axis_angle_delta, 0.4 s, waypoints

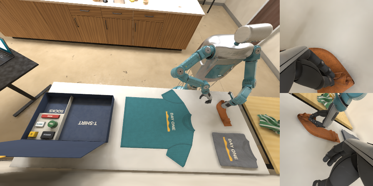R 356 -160 97, 0 0 -100, 68 73 0, 49, tips 15 15 124, 21 79 125, 4 78 125. L 398 96 42, -41 58 -70, -40 58 71, 0, tips 13 -38 125, 22 -49 125, 4 -50 125. Base. Camera 755 -926 1049, -48 11 -87, 11 99 6

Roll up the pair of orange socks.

right position: 0.0 0.0 0.0; thumb: 0.0 0.0 0.0; index: 0.0 0.1 0.0; middle: 0.0 0.0 0.0
left position: 0.0 -0.1 -0.4; rotation: 0.62 0.78 0.03 0.6; gripper: 0.0; thumb: 0.6 -3.1 -1.3; index: -0.3 1.8 -0.8; middle: 0.0 0.8 -0.4
base: 0.0 0.0 0.0
